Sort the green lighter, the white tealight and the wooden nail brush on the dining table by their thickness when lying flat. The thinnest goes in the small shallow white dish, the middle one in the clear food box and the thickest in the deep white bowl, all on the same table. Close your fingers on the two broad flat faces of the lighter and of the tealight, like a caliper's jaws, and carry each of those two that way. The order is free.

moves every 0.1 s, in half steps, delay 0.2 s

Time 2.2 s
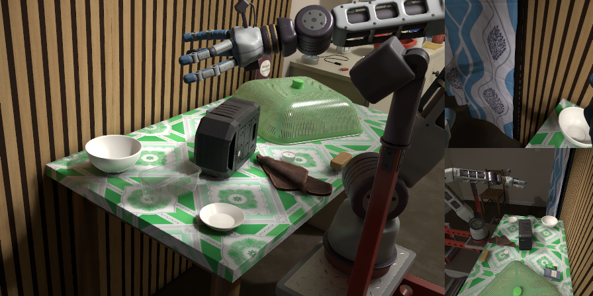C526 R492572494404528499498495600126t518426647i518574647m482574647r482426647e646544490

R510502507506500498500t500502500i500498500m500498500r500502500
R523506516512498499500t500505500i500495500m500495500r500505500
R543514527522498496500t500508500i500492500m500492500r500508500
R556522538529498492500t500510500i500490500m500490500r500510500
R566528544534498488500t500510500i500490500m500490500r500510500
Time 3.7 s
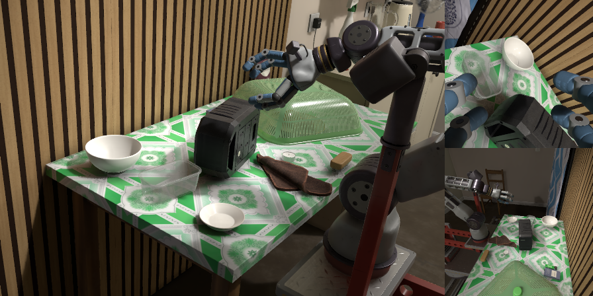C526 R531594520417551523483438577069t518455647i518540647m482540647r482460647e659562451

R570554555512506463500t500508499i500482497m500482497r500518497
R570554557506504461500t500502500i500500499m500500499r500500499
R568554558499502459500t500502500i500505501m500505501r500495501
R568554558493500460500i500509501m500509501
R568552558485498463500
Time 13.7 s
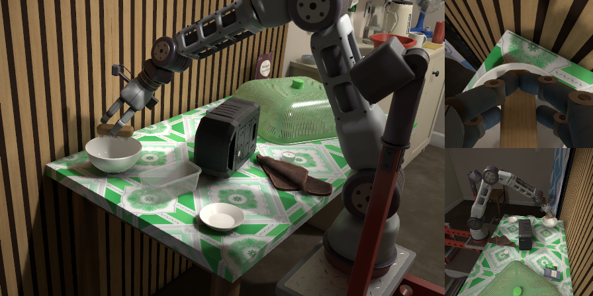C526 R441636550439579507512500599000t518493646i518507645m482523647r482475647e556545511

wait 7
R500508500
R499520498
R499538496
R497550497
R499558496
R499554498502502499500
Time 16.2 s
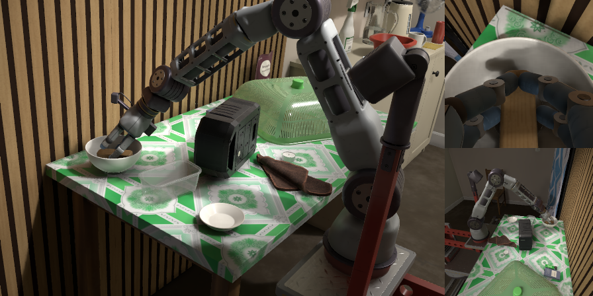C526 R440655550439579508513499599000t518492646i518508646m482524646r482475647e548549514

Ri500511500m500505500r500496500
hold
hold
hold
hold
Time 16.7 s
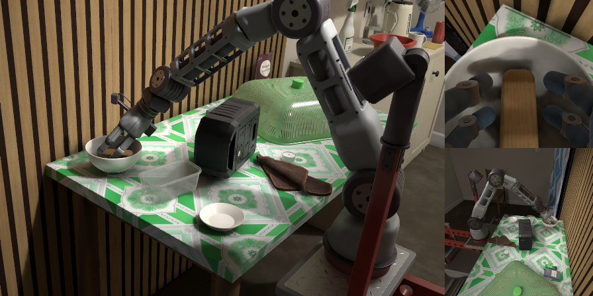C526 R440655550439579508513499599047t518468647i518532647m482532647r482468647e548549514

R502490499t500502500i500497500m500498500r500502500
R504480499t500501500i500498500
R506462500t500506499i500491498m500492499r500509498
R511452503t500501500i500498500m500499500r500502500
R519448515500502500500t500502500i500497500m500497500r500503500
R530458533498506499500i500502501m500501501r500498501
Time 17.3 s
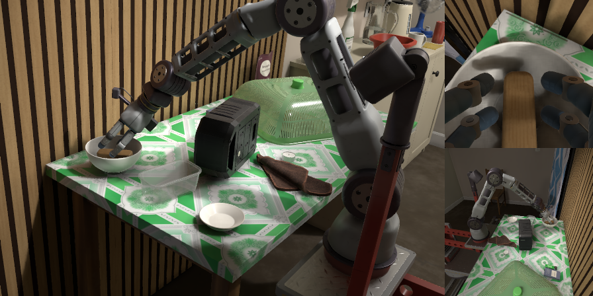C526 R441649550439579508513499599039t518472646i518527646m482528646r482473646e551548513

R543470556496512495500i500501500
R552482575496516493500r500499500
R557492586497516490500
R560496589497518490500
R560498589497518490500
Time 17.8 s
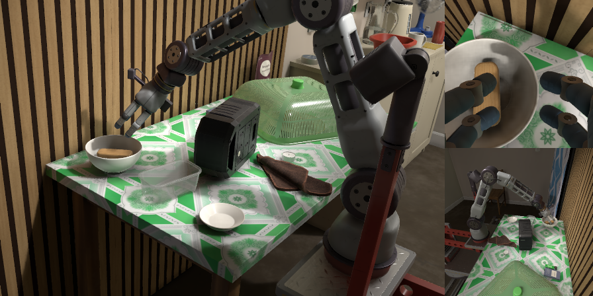C526 R452641563443581511522501598039t518472646i518528647m482528647r482472647e559544514

R560500589496518493500
R560502589495518491500
R560502589497518490500
R560502589497518490500
R560504589498518492500
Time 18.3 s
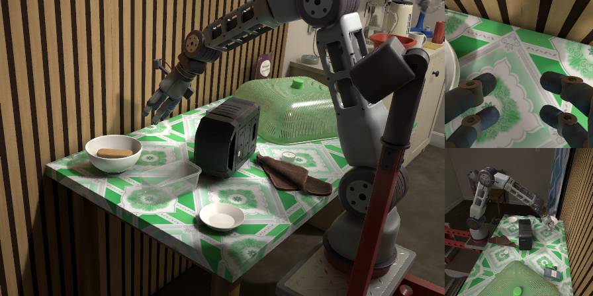C526 R468641586452586517537503593039t518472646i518528646m482528647r482472647e563544520

R560506589497518490500
R560508589497518490500
R560512589495518491500
R560514589496518493500
R560518589498518492500
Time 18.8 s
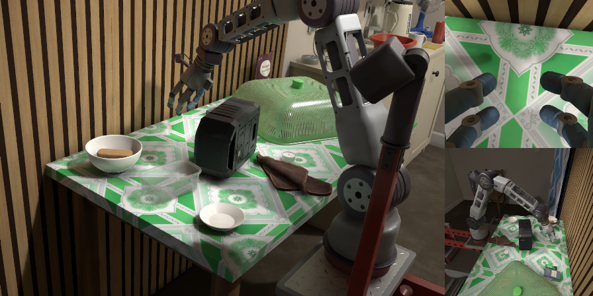C526 R485643609461590521551502586039t518472646i518528646m482528647r482472647e565547530

R560520587497518490500
R556526580497516490500
R549528571498516492500
R536526554498512494500
R524520535499508496500
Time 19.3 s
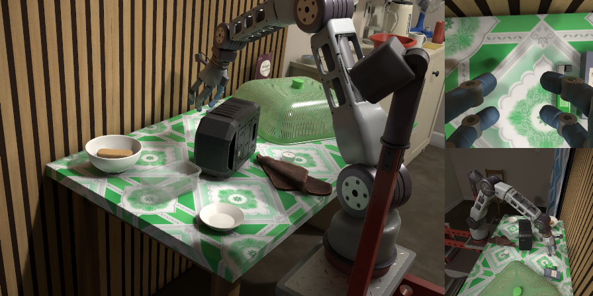C526 R500648631471593523564501577039t518472646i518528646m482528647r482472647e566552542

R511510516
hold
R500500500
hold
R500502500
R497510503
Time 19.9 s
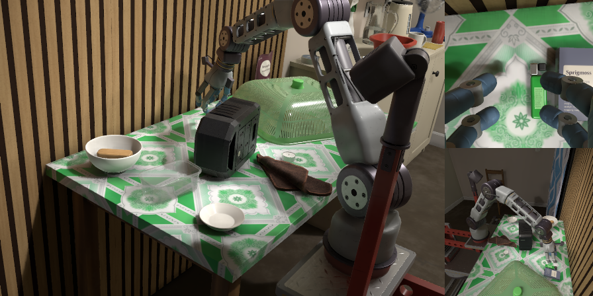C526 R505652637475594523568500574039t518472646i518528646m482528647r482472647e565556548

R493520506
R490532507
R490540507500502500500
R491538507
R495530504
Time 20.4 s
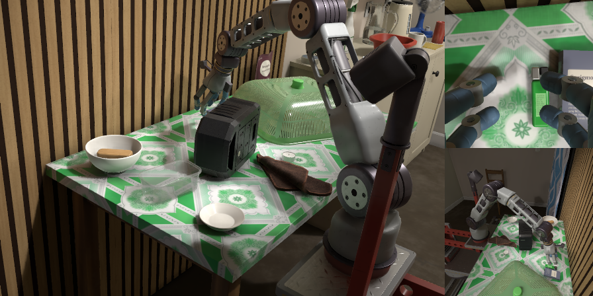C526 R504656638475594523568500574039t518472646i518528646m482528647r482472647e564558549

R495518497
R492510492
R487504485
R484504480
R479504477
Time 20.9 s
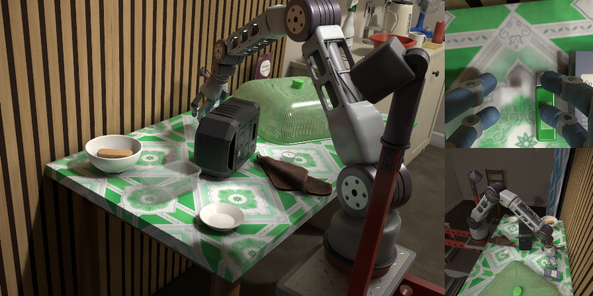C526 R502662638475594524568500573039t518472646i518528646m482528647r482472647e562560552

R479504477m500499499
R481502478
R485498483m500499500
R494492493
R505488503
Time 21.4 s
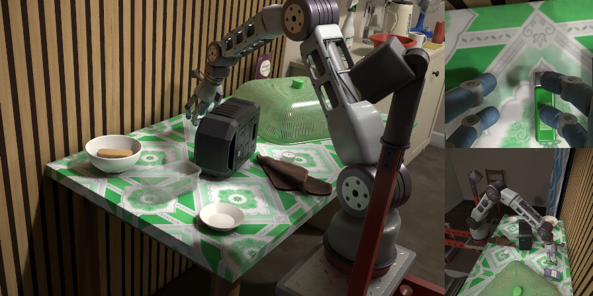C526 R497662633475594524568500573039t518472646i518528646m482528646r482472647e560559549

R516486514
R522488521
R520492519m500501500
R514496513
R508498508
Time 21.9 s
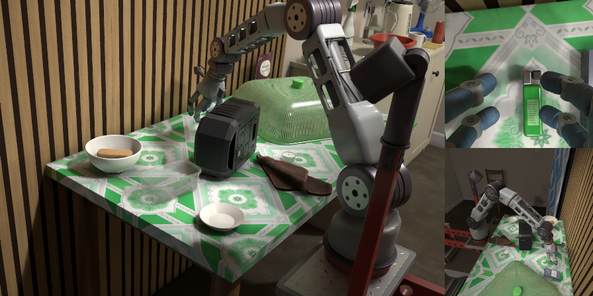C526 R500659635475594524568500573039t518472646i518528646m482527646r482472647e561558549

hold
hold
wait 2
R499504498
R499508498
R500514500
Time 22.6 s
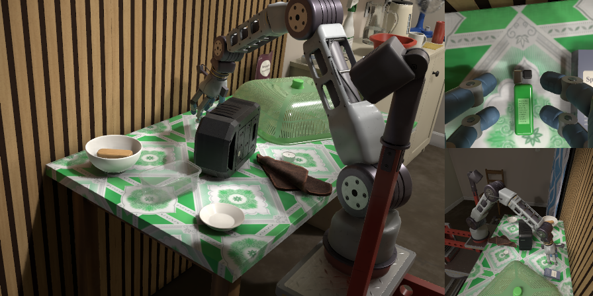C526 R501659636475594524568500573039t518472646i518528646m482528646r482472647e562559549

R500518500500502500500
R502520499
R501516498
R500512500
R500508500
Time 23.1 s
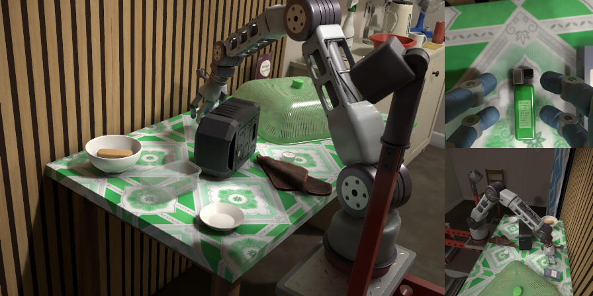C526 R501663636475594524569500573039t518472646i518528646m482528646r482472647e562559550

hold
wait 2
Rr500506502
Rr500513497
Rr500513496
Rr500513496
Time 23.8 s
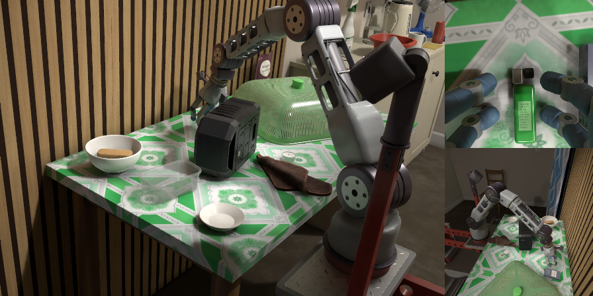C526 R501664636475594524569500573039t518472646i518528646m482528646r482473647e561560551

Rr500512495
Rr500512495
Rr500512494
Rr500511494
Rm500498500r500511493
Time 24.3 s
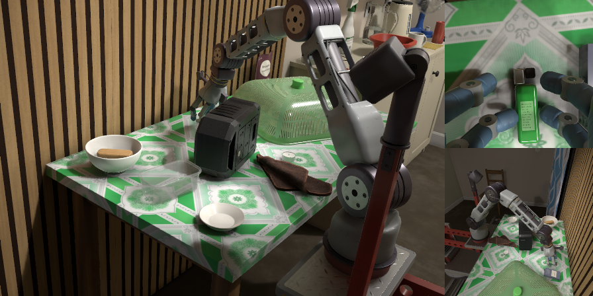C526 R501664636475594524569500573039t518472646i518528646m482528646r482493641e561560551

Rm500495500r500511493
Rm500490499r500511493
Rm500488498r500510493
Rm500488498r500510493
hold
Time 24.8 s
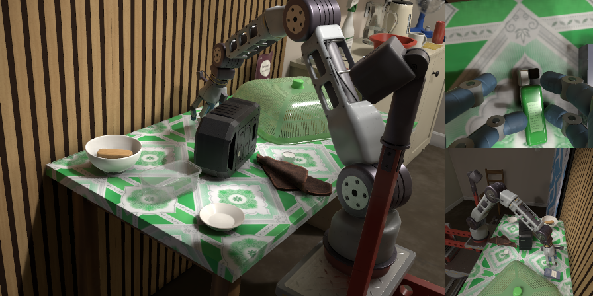C526 R501664636475594524569500573039t518472646i518528646m482533648r482500637e561560551

hold
hold
Rm500488498
hold
hold
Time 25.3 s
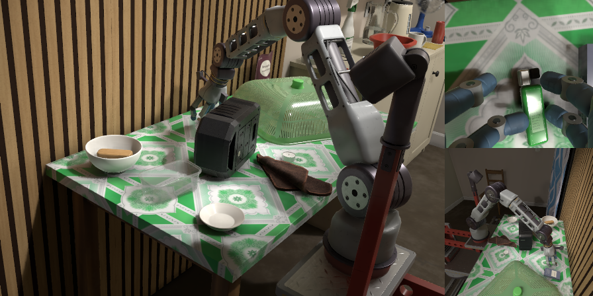C526 R501664636475594524569500573039t518472646i518528646m482533648r482501635e561560551

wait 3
Rm500496498r500510493
hold
Rm500494498
Rm500489498r500508494
Rm500487498
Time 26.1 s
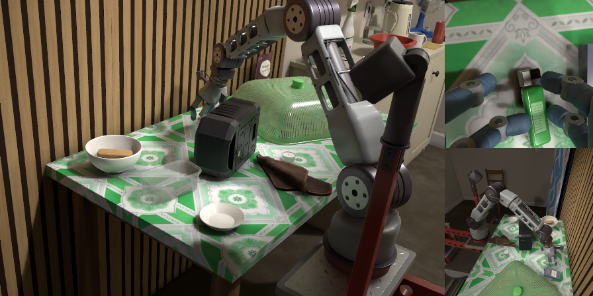C526 R501664636475594524569500573039t518472646i518528646m482536647r482504633e561560551

Rr500507495
Rm500487498r500506496
hold
Rm500505501r500503498
Rm500510502r500503497
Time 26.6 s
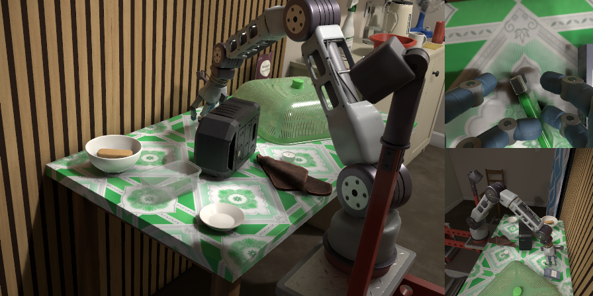C526 R501664636475594524569500573039t518472646i518528646m482527646r482513626e561560551

Rm500512502r500504496
Rm500504501
Rm500498500
R500494500
R500486500m500497499
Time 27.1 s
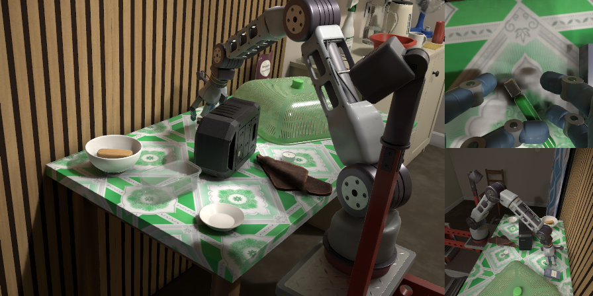C526 R501664636475594524569500573039t518472646i518528646m482535647r482518622e561560551

R500476500
R500474500
R500482500
hold
hold
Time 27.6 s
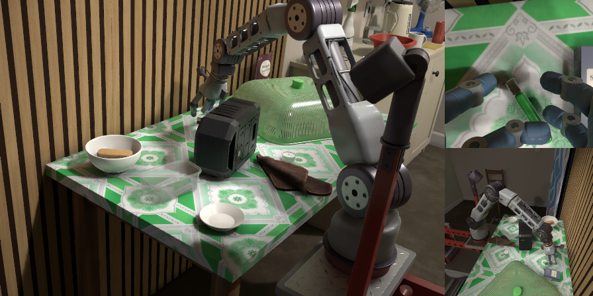C526 R501660636475594524569500573039t518472646i518528646m482531646r482518621e562559549

R500498500501492502500t500501500i500498500m500499500r500479517
R499498498504486505500t500503500i500497500m500495500r500457525
R503498497505478509500
R503498497505474511500m500495500r500474510
R504496499506472513500
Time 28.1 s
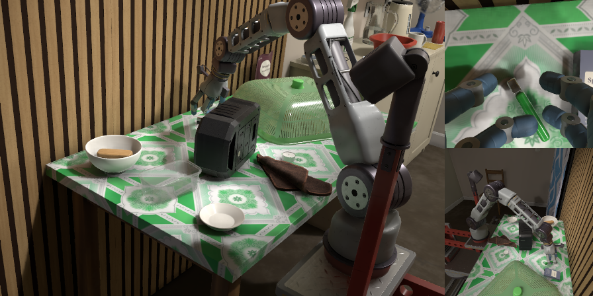C526 R501659636472593523565500576037t518473646i518526646m482530646r482501637e563558549

R503496497504472513500
R503498497504470513500
R506498498506470513500
R505500496506470513500
R505498496506468513500
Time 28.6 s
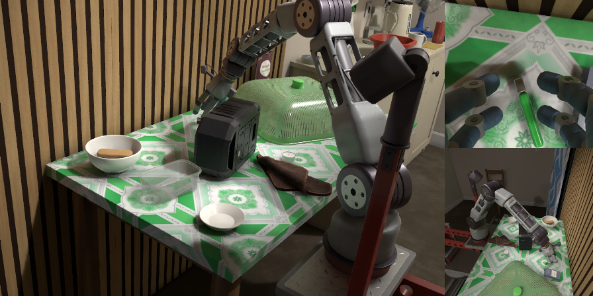C526 R502658635457588519544503590034t518475646i518525646m482525646r482475647e568557550

R503498497506468513500
R504496499506468515500
R504498499506472513500
R504498499503478510500
hold
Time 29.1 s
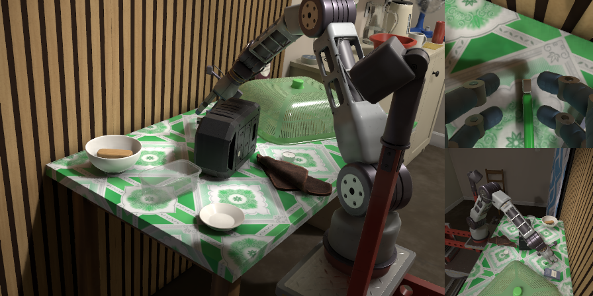C526 R502657634443582510518501598034t518475646i518525646m482525646r482475647e571558554

R499500498501496502500
hold
hold
R503504503500504500500t500501500i500499500m500499500r500502500
R504508507500510500500t500505500i500495500m500496500r500505500
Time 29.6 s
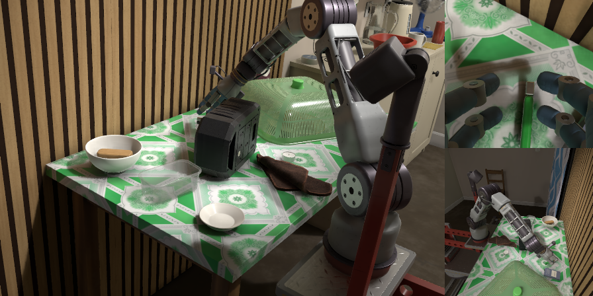C526 R503657634439579505508500600034t518475646i518525646m482525646r482475647e572559555

R505512509500514500500m500496500
R505516509500516500500t500505500i500495500m500496500r500505500
R504520507500512500500t500504500i500495500m500496500r500505500
R504520505500508500500t500504500i500495500m500496500r500505500
R501516504t500504500i500495500m500496500r500505500
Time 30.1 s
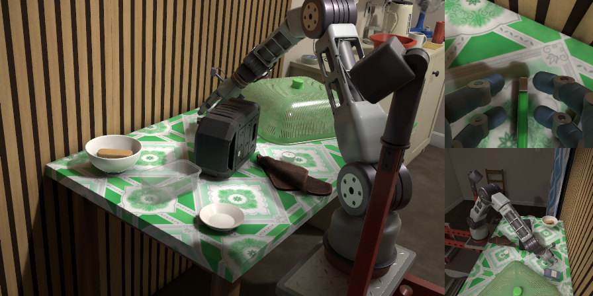C526 R503659635439579510516500599024t518480646i518520646m482521646r482480647e572559555

R500510500t500504500i500495500m500496500r500505500
Rt500504500i500495500m500496500r500505500
Rt500504500i500495500m500496500r500505500
Rt500504500i500495500m500496500r500505500
Rt500504500i500495500m500495500r500505500
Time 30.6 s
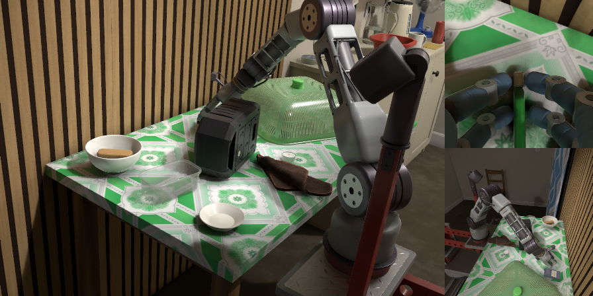C526 R504663636440579512520500598010t518487646i518513647m482516646r482487647e572560556

Rt500504500i500495500m500501500r500500499
Rt500504500i500495500m500501500r500500499
Ri500499500m500498499r500503499
Rt500503498i500494497m500491497r500509497
Rt500503498m500490497r500509497
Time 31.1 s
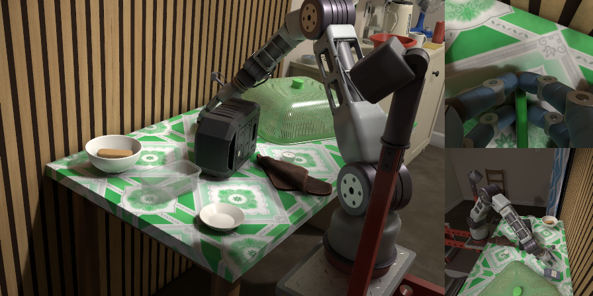C526 R504663636440579512520500598000t518492647i518507647m482515647r482489647e572560556

Rt500502498i500495497m500492497r500507497
R500498500t500502499i500496498m500493498r500506498
R500490500
R498478499
R490460488500496500500
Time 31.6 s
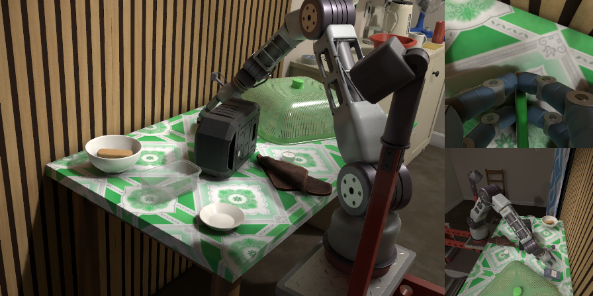C526 R504663636440579512520500598000t518493646i518506646m482514647r482491647e572560556

R482446474500490500500
R472436454500484500500
R466434439499480498500
R464432425499476498500
R468434417500474500500
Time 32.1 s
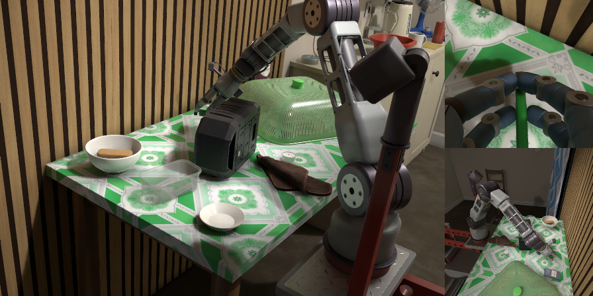C526 R500652631439579509514500599000t518493646i518506646m482513647r482490647e572555550

R473438412498474501500
R478442408498474501500
R482446405498474501500
R485448404500476500500
R489452401500474500500
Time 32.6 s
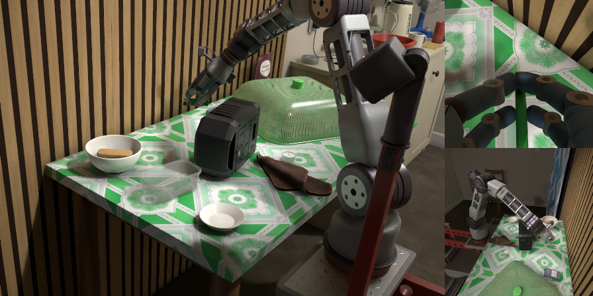C526 R492635609439579495492500600000t518493646i518506646m482513647r482490647e573547537

R493452400500474500500
R495458400498474501500
R496460397498474501500
R500464396498474501500
R504466395500474500500
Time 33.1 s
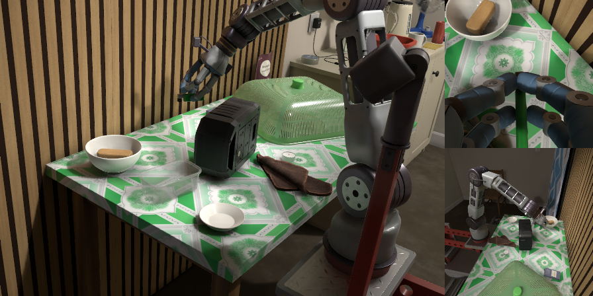C526 R490622583441579482470499595000t518493646i518506646m482513647r482490647e578540522

R506472395500474500500
R507478392498474499500
R511484391498474499500
R513488392500474500500t500502499i500497499m500494498
R517494391500474500500
